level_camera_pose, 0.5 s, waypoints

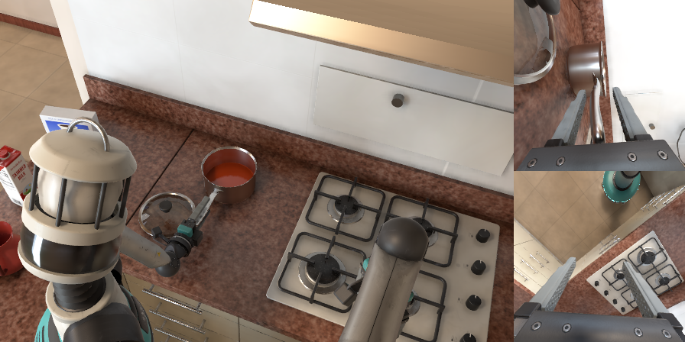R 203 821 397, 0 100 0, -39 0 92, 80. L -143 1235 952, 39 7 92, 4 -100 6, 45. Camera 1324, 1 75 66, 100 -1 0
R551705349500600500461500592080 L464809488539507592504400506045

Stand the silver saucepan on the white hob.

L466809491539507592504400506045
